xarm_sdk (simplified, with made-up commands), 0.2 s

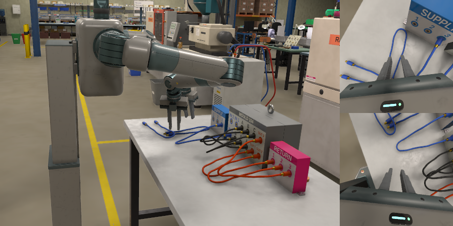R 408 78 997, 14 28 -95, 90 -44 1, 29. L 595 371 956, 27 21 -94, 62 -78 0, 32. Base. Camera -98 -1466 1544, 29 92 -28, 96 -29 3
right.set_servo_cartesian([408.4, 77.8, 997.4, 179.7, -18.1, 63.8])
right.set_gripper_position(194)
left.set_servo_cartesian([595.5, 371.1, 956.4, 179.7, -19.7, 38.7])
left.set_gripper_position(213)
base.move(0.0, 0.0, 0.0)

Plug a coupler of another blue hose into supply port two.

right.set_servo_cartesian([356.5, 81.1, 990.8, 180.3, -15.2, 76.6])
left.set_servo_cartesian([533.3, 421.2, 945.0, 180.1, -20.0, 56.1])
base.move(0.0, -0.1, 0.0)
